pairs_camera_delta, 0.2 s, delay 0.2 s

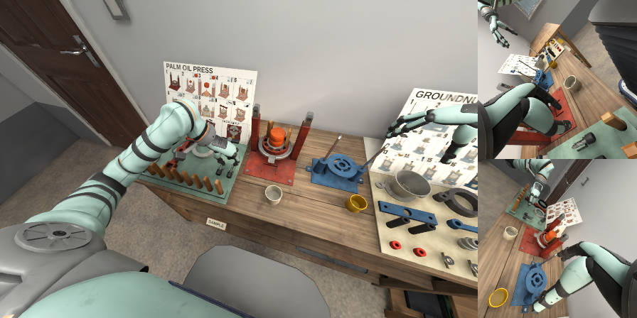R 375 -28 335, 5 58 81, -67 -58 46, 81, tips 13 -10 103, 18 89 104, 3 90 105. L -32 14 509, 6 53 84, -99 -7 12, 14, tips 13 -21 104, 13 -59 105, 5 -36 62. Base. Head 18 46. Camera 569, -5 -58 -82

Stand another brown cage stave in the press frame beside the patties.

R: position x=+0 y=+0 z=+0 rotation rx=+0.0 ry=+0.1 rz=+0.0 thumb thumb_x=+0 thumb_y=+0 thumb_z=+0 index index_x=+0 index_y=+0 index_z=+0 | L: position x=-42 y=+47 z=-8 rotation rx=-2.8 ry=+5.8 rz=+8.6 grip=+1 thumb thumb_x=+0 thumb_y=+0 thumb_z=+0 index index_x=+0 index_y=+0 index_z=+0 middle middle_x=+0 middle_y=+0 middle_z=+0 | base forward=+0 left=+0 turn_left=+0.0 | head pan=-0.1 tilt=+0.0
